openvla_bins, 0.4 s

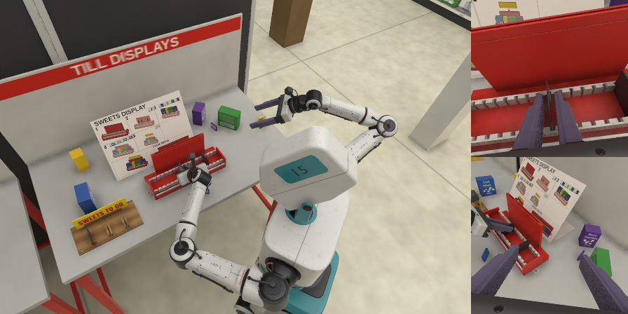R 86 -173 1343, -83 18 53, 22 -76 61, 100. L -246 53 1453, -44 -13 89, 84 -40 36, 17. Base. Camera 2108, 5 -61 -79

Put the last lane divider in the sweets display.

128 128 128 128 128 128 199 132 126 92 128 128 128 34 128 128 128
